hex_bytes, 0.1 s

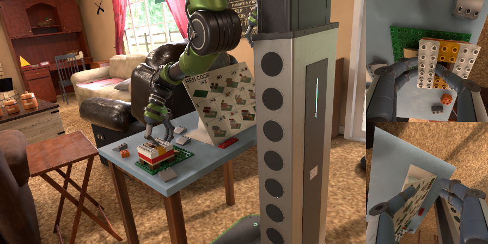R 358 120 1366, 0 100 0, 94 0 -33, 42, tips 0 -30 145, 12 30 146, -12 29 147. L -130 387 916, 3 100 4, -78 5 -62, 25, tips 0 21 144, 12 -21 146, -12 -21 146. Base. Camera 462, -4 33 94, 99 13 0

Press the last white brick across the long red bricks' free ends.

800800800800800800A9880080080080080080080080080080F800821800800800EB48007DE7DB8007ED8138007EC814800800800
